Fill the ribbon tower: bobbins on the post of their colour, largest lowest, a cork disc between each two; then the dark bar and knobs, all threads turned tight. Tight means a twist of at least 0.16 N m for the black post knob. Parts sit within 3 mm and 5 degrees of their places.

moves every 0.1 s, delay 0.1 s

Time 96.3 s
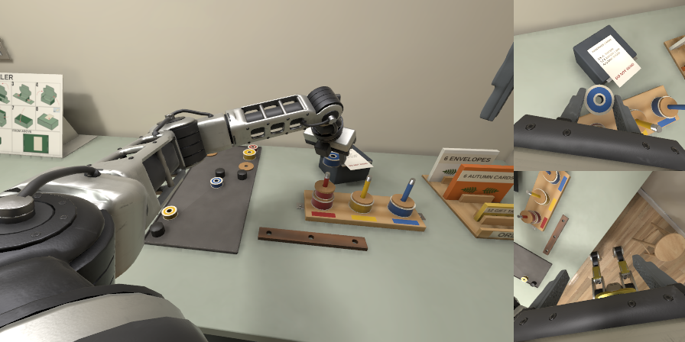C534 R563521294500600500567500426110e583489228 L558584390537582544576500435047e469550347 E548534

L547493472500507500500
L546493471500506500500
L546493471500506499500
L546492471500507499500
L544492472500507500500
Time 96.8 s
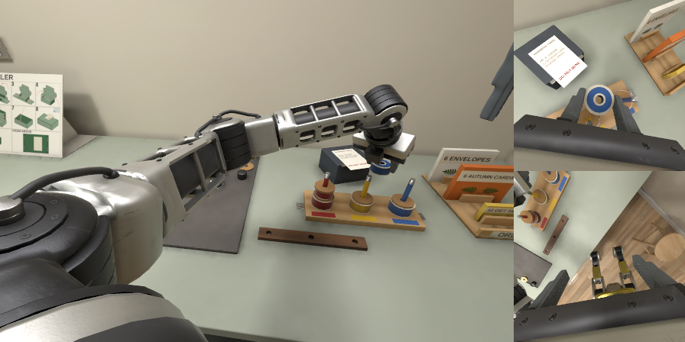C534 R563521294500600500567500426110e583489228 L584580375543581539568499426047e490548343 E548534

L539493475500506500500
L524496485
hold
hold
hold
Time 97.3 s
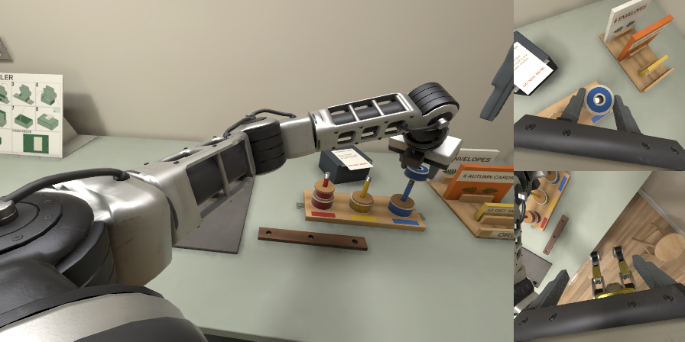C534 R563521294500600500567500426110e583489228 L595578368545581537564500423047e500546339 E548534

L500505500
L500510500
L500512500
L500511500
L500510500
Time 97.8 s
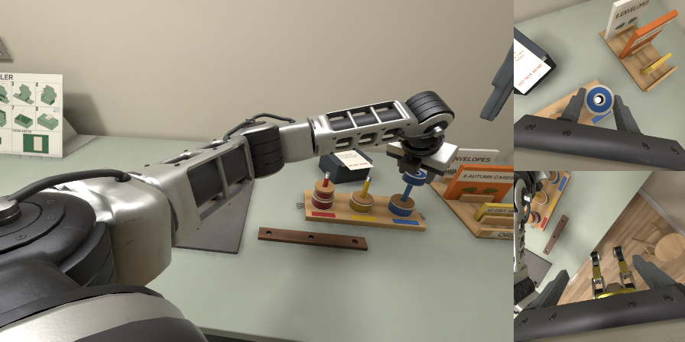C534 R563521294500600500567500426110e583489228 L595583367545581537564499423047e499549338 E548534

L500509500
L500506501
hold
L500500500
hold
L500501499
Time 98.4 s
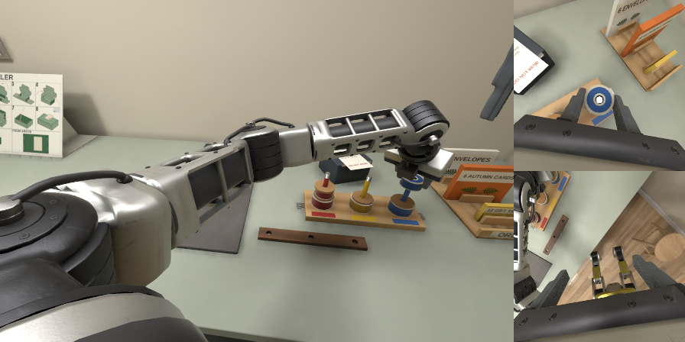C534 R563521294500600500567500426110e583489228 L595585368545581537564499423047e499550338 E548534

L500510500
L500520500
L500525500
L500524500
L500517500
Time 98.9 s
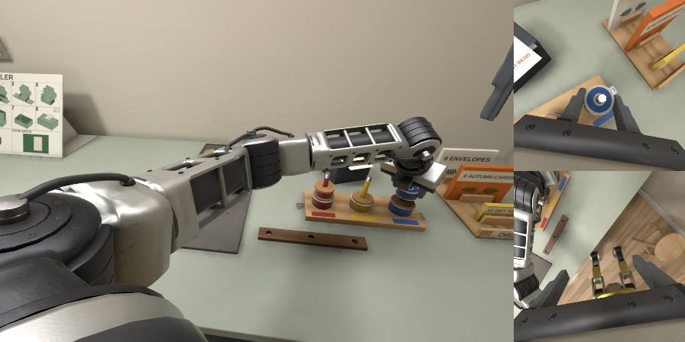C534 R563521294500600500567500426110e583489228 L595595368545581537564500423047e499554337 E548534

L500510499
L500504500
L500502500500500500511
L500501500
hold
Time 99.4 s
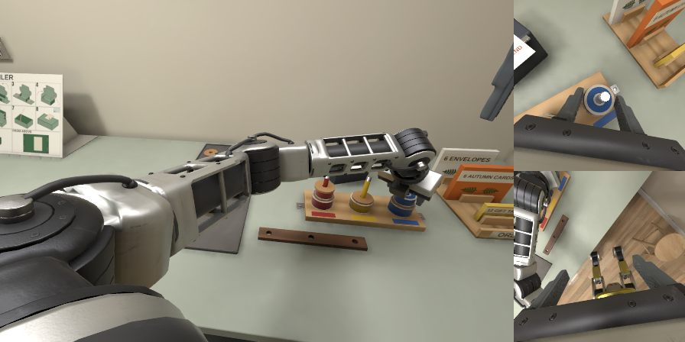C534 R563521294500600500567500426110e583489228 L595598368545581537564500423058e499555337 E548534

hold
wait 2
L494488495
L487476490
L481468489
L477468492
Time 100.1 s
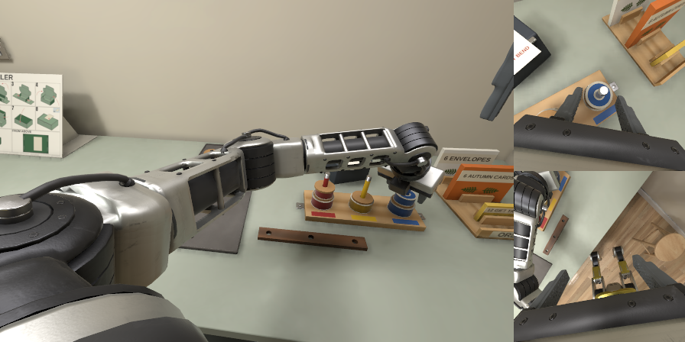C534 R563521294500600500567500426110e583489228 L591591365545581537564500423058e493553340 E548534

L472476506500498500500
L468485522501496500497
L467496534501495499500
L468504541501495499500
L469508543501494499500
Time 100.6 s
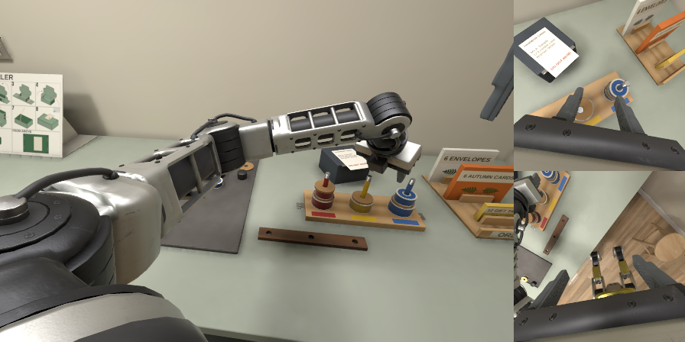C534 R563521294500600500567500426110e583489228 L575582374544580540568500427055e479551346 E548534

L469509542501494499500
L468509541501494499500
L466509541501493499500
L465509540502492499500
L465509538502492499500
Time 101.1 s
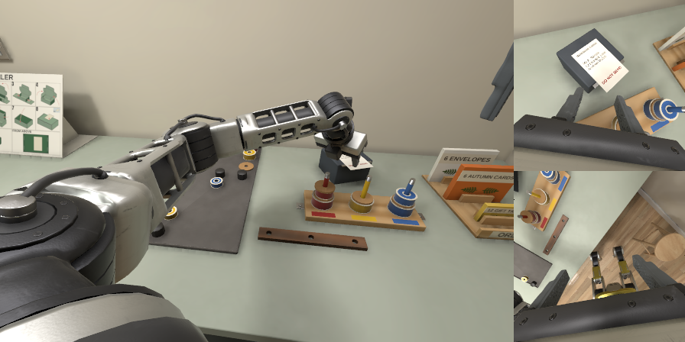C534 R563521294500600500567500426110e583489228 L557587397540579547576500436055e467552347 E548534

L463510537502491499500e482498501
L462509536502491498500
L460509534502491498500
L458509531502491499500
L457510530502491499500
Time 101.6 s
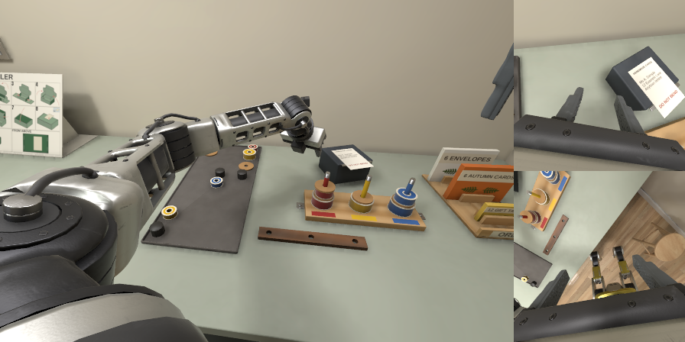C534 R563521294500600500567500426110e583489228 L536592417534576556586499449055e456551347 E548534

L457509529502492499500
L456509528502492500500
L455509528502492500500
L454509527502492499500
L455509525502492499500
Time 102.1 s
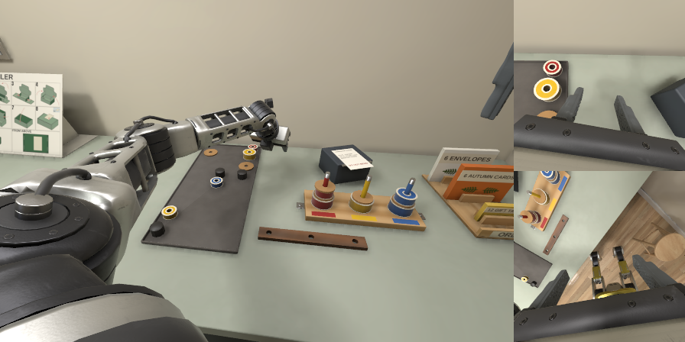C534 R563521294500600500567500426110e583489228 L512597433525573563593500463055e448552345 E548534

L457508523502493500500
L462507521502494500500
L476504513
hold
L500500500
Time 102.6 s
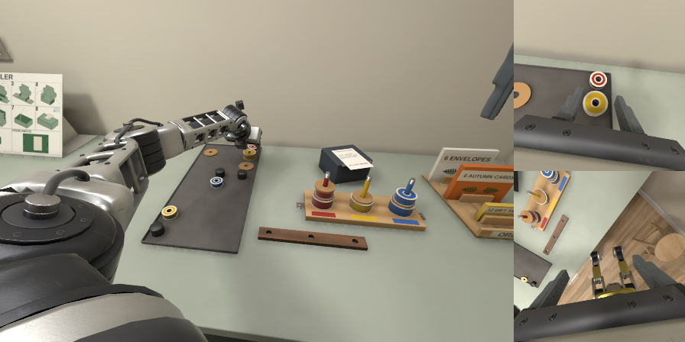C534 R563521294500600500567500426110e583489228 L494601443519571567596500473055e446552345 E548534

L501500500500499500500
hold
hold
L500510499
L500520499
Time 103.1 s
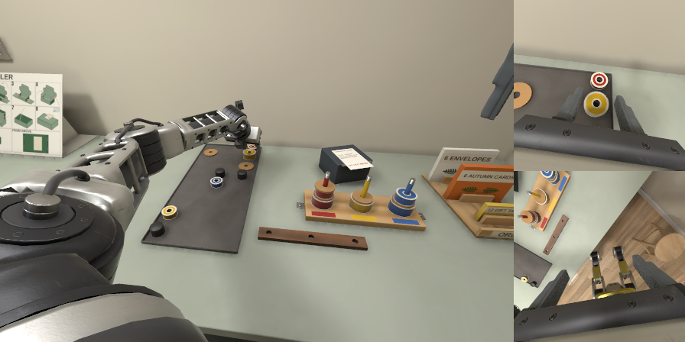C534 R563521294500600500567500426110e583489228 L494601443519571568596500473055e447553345 E548534

L500521500
L500514500
L501507500
hold
hold
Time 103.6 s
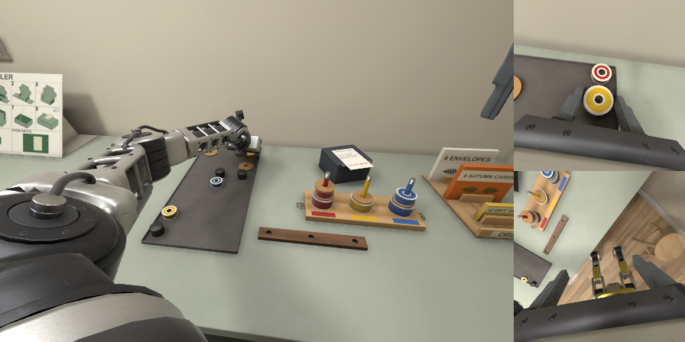C534 R563521294500600500567500426110e583489228 L494609443519571567596500473055e448555345 E548534

L500500500500500500487
hold
hold
hold
hold
L500500500500500500493
L500500500500500500504
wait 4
L501485499
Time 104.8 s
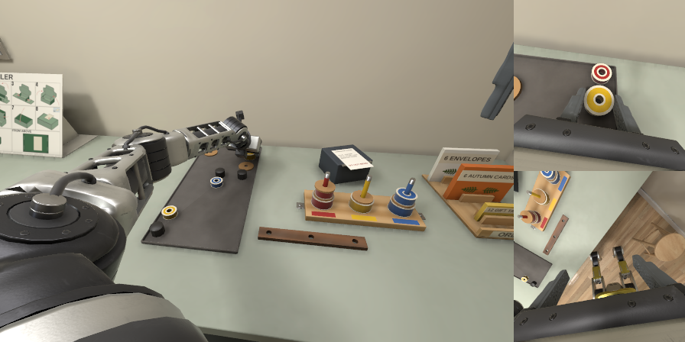C534 R563521294500600500567500426110e583489228 L494609443519571567596500473047e448555345 E548534

L504471496500501500500
L515469485500504500500
L529477474500507500500
L537484467500508500500
L539488464500509500500e493493499
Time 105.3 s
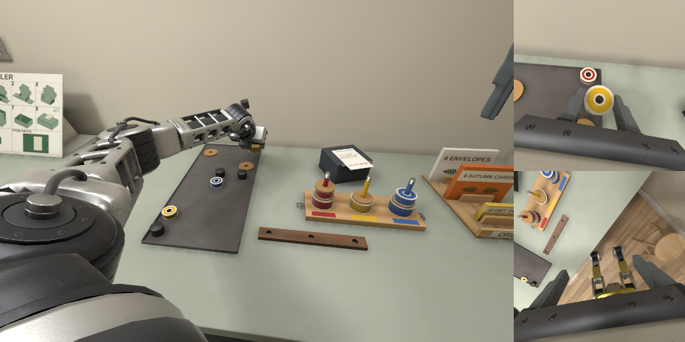C534 R563521294500600500567500426110e583489228 L503596435524571566594500467047e442551344 E548534

L539489464500510500500
L540489464500509500500
L541490463499509500500
L541489463500510500500
L540489464500510499500
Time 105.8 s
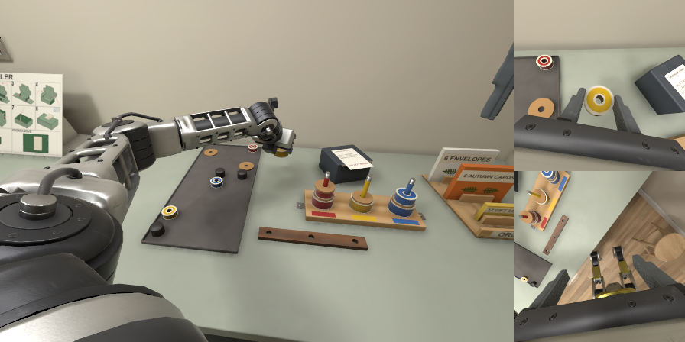C534 R563521294500600500567500426110e583489228 L525590414534571561587500451047e444550345 E548534

L539489464500509499500
L540489463499509500500
L540489463500509500500
L540490463500509500500e521499504
L539490463500509500500
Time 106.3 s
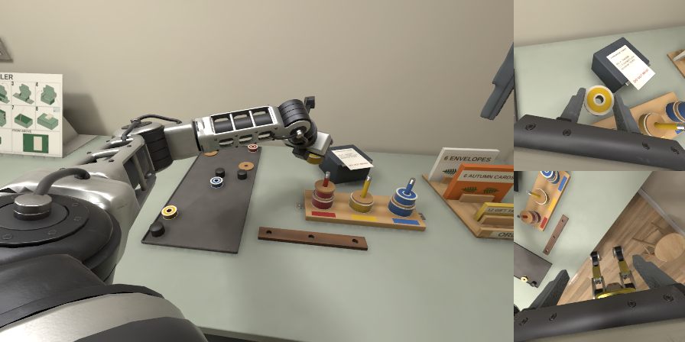C534 R563521294500600500567500426110e583489228 L546584394545571554577500436047e453551347 E548534

L539489463500509500500
L539489463500509500500
L537490465500509500500
L532491470500508500500
L519495483
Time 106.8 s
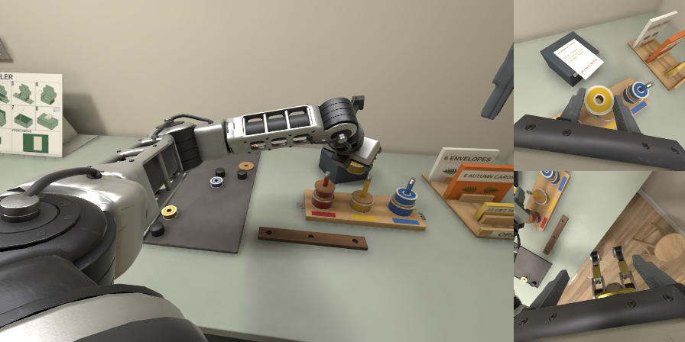C534 R563521294500600500567500426110e583489228 L567578374553571546565500424047e468551347 E548534

L506499494
L500500500
hold
hold
hold
L500504500
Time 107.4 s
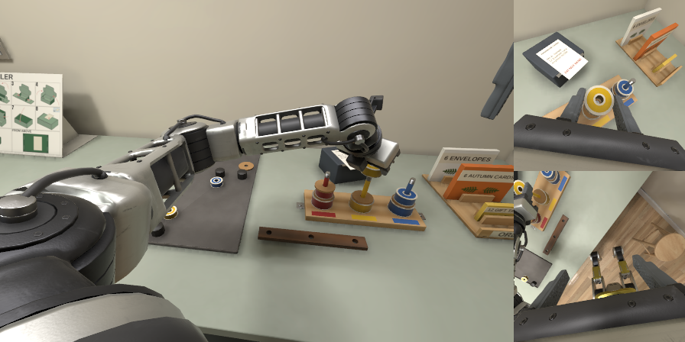C534 R563521294500600500567500426110e583489228 L570578371554571545564500423047e469552347 E548534

L500509500
L500511500
L500511500
L500511500
L500510500
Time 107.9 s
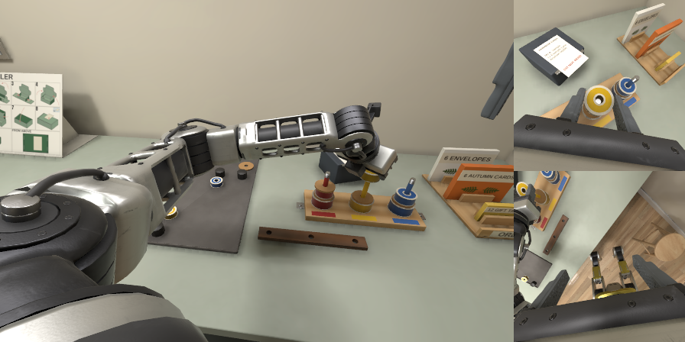C534 R563521294500600500567500426110e583489228 L570582371554571545564500423047e469554346 E548534

hold
L500502500
L500500500
hold
L500501500
L500510500
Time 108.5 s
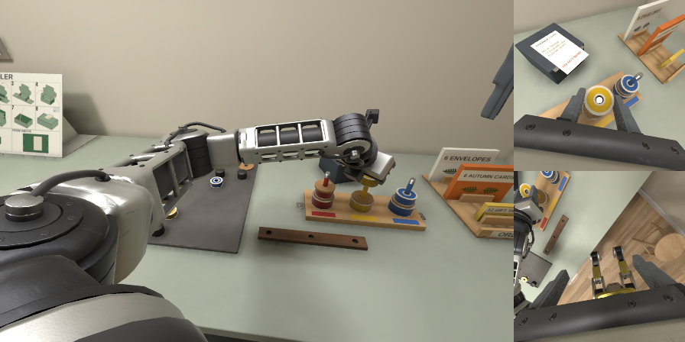C534 R563521294500600500567500426110e583489228 L570585371554571545564500423047e469555346 E548534

L500520500
L500525500
L500524500
L500517500
L500510500
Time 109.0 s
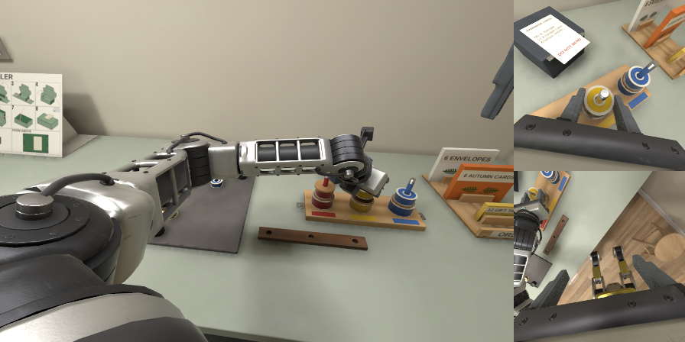C534 R563521294500600500567500426110e583489228 L570596371554571545564500423047e468559345 E548534

L500505500
L500502500500501500511
hold
L500500500500500500500
hold
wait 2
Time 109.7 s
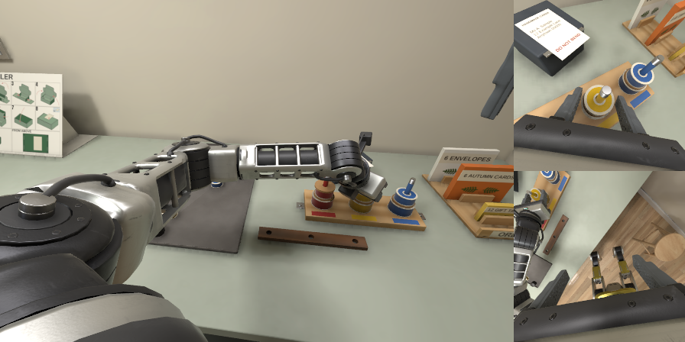C534 R563521294500600500567500426110e583489228 L570597371555571544563500423058e468560345 E548534

L494488495
L487476490
L481469488e483484505
L478468490
L473469500499501501500
